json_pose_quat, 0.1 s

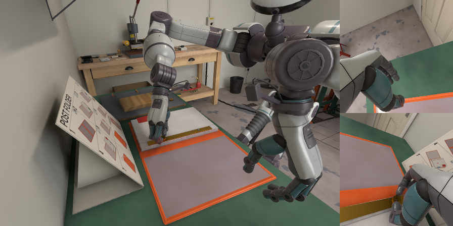R 757 -34 27, 0 0 -100, 78 62 0, 9, tips 24 36 134, 27 77 135, 9 54 92. L 705 334 109, 10 -43 -90, 7 -90 44, 41, tips 22 -28 153, 30 -88 154, 6 -89 154. Base. Camera 1020 471 434, -46 -76 -46, -84 54 -5
{"right": {"position": [0.757, -0.034, 0.027], "rotation": [0.001, 0.433, 0.901, 0.002], "gripper": 0.009, "thumb": [0.024, 0.036, 0.134], "index": [0.027, 0.077, 0.135], "middle": [0.009, 0.054, 0.092]}, "left": {"position": [0.705, 0.334, 0.109], "rotation": [0.222, 0.973, 0.048, 0.042], "gripper": 0.041, "thumb": [0.022, -0.028, 0.153], "index": [0.030, -0.088, 0.154], "middle": [0.006, -0.089, 0.154]}, "base": [0.000, 0.000, 0.000]}

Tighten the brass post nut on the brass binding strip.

{"right": {"rotation": [0.002, 0.458, 0.889, 0.005], "gripper": 0.010, "thumb": [0.024, 0.034, 0.134], "index": [0.027, 0.072, 0.135], "middle": [0.009, 0.054, 0.093]}}
